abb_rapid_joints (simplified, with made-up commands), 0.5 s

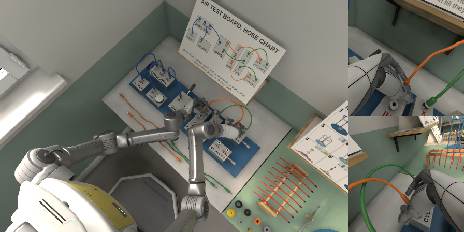R joints 29 8 -32 78 -28 -84 137, 742 -183 837, 68 12 -73, 11 -99 -5, 15, tips 16 29 122, 17 73 123, 7 47 80, -11 44 71. L joints 25 7 -41 70 -26 -34 127, 732 -20 789, 46 -70 -54, -82 -57 5, 3, tips 18 -37 121, 19 -65 123, 7 -49 67, -11 -47 60. Torso joints 756. Base. Camera 329 -218 2036, 20 24 -95, 61 -79 -7
T_ROB_R: MoveAbsJ [29.3,8.2,-32.4,77.6,-28.1,-84.3,137.3], v10, fine, tool0;
T_ROB_R: g_MoveTo 15.4;
T_ROB_R: Set_thumb [16.1,28.8,122.5];
T_ROB_R: Set_index [17.5,73.4,123.3];
T_ROB_R: Set_middle [6.8,47.4,80.4];
T_ROB_R: Set_ring [-11.1,43.8,71.4];
T_ROB_L: MoveAbsJ [25.2,6.9,-41.2,70.4,-26.2,-34.4,127.4], v10, fine, tool0;
T_ROB_L: g_MoveTo 3.4;
T_ROB_L: Set_thumb [17.6,-37.5,120.8];
T_ROB_L: Set_index [18.7,-65.5,122.8];
T_ROB_L: Set_middle [7.1,-48.7,67.5];
T_ROB_L: Set_ring [-10.7,-47.1,60.0];
Set_torso [755.8];
Set_base [0.0,0.0,0.0];

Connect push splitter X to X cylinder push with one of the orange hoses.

T_ROB_R: MoveAbsJ [29.4,7.8,-32.4,77.1,-28.7,-84.9,138.0], v10, fine, tool0;
T_ROB_R: g_MoveTo 16.4;
T_ROB_R: Set_thumb [16.2,29.2,122.4];
T_ROB_R: Set_index [17.6,75.2,123.5];
T_ROB_R: Set_middle [6.8,47.4,80.5];
T_ROB_R: Set_ring [-11.1,43.8,71.5];
T_ROB_L: MoveAbsJ [19.5,18.1,-43.5,89.9,-17.2,-41.9,122.0], v200, fine, tool0;
T_ROB_L: g_MoveTo 8.8;
T_ROB_L: Set_thumb [17.2,-32.9,121.8];
T_ROB_L: Set_index [18.3,-69.3,123.2];
T_ROB_L: Set_middle [7.1,-46.4,76.5];
T_ROB_L: Set_ring [-10.7,-43.3,68.0];
